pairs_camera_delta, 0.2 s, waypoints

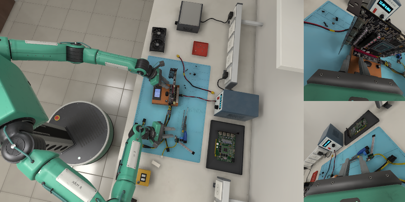R 109 171 1013, 88 6 48, -20 95 25, 30. L 93 -100 1143, 70 42 57, -6 84 -55, 28. Camera 1116, 0 -27 -96

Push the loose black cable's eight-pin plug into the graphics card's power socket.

R: position x=+0 y=+10 z=+2 rotation rx=-0.5 ry=-0.1 rz=+9.9 | L: position x=-1 y=+2 z=+6 rotation rx=+0.5 ry=-0.6 rz=+0.2 grip=-1
